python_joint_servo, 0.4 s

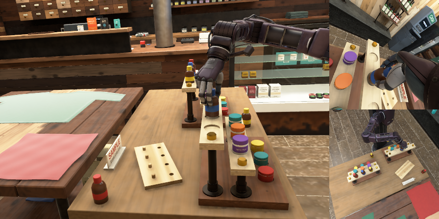R joints 111 62 -101 115 91 -57 16, 484 -169 228, 1 -1 -100, 78 62 0, 33, tips 12 14 104, 20 59 105, 5 60 105, -9 35 47, -18 35 42. Torso joints 624. Base. Camera 742 529 477, -16 -93 -34, -98 19 -7
arm.servo_j([1.932, 1.086, -1.766, 2.003, 1.590, -0.993, 0.275])
arm.gripper.move(0.033)
arm.move_thumb(0.012, 0.014, 0.104)
arm.move_index(0.020, 0.059, 0.105)
arm.move_middle(0.005, 0.060, 0.105)
arm.move_ring(-0.009, 0.035, 0.047)
arm.move_little(-0.018, 0.035, 0.042)
torso.move(0.624)
base.move(0.000, 0.000, 0.000)

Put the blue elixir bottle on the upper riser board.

arm.servo_j([1.916, 1.097, -1.767, 2.012, 1.579, -0.966, 0.270])
arm.gripper.move(0.018)
arm.move_thumb(0.013, 0.033, 0.100)
arm.move_index(0.019, 0.051, 0.103)
arm.move_middle(0.005, 0.051, 0.102)
arm.move_ring(-0.009, 0.036, 0.047)
arm.move_little(-0.018, 0.035, 0.043)
base.move(0.000, 0.000, -0.001)
